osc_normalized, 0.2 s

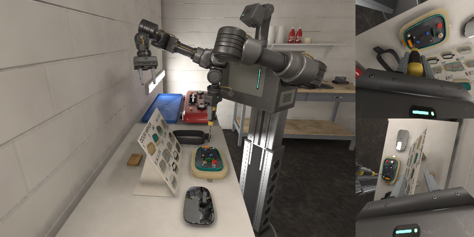R 552 -230 438, 13 51 -85, 97 -26 0, 46. L 283 -66 259, 0 -3 -100, 95 32 -1, 29. Base. Camera 987 677 625, -52 -78 -35, -83 55 0

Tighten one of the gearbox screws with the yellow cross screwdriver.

[0.000, 0.000, 0.000, 0.000, 0.000, 0.000, 0.16, -0.032, 0.006, -0.099, 0.036, -0.004, -0.024, 1.00, 0.000, 0.000, 0.000]
